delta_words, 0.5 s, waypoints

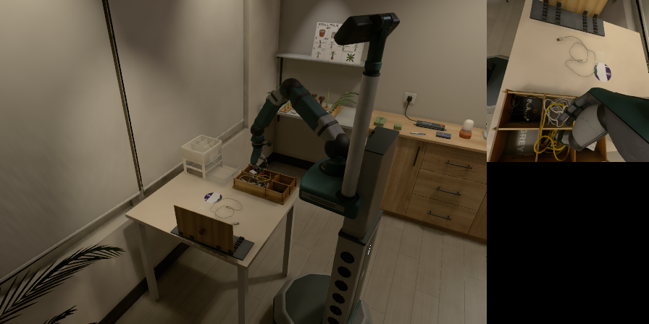R 118 985 1622, 58 79 21, -72 61 -33, 18, tips 15 30 124, 23 64 126, 6 63 125. Base. Camera 1151, 0 51 86, 100 0 0

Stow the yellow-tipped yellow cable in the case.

R left 37 down 40 near 48 tipnear 6 ccw 37 tipright 2 close 1t500500500i500500500m500500500 B500500500
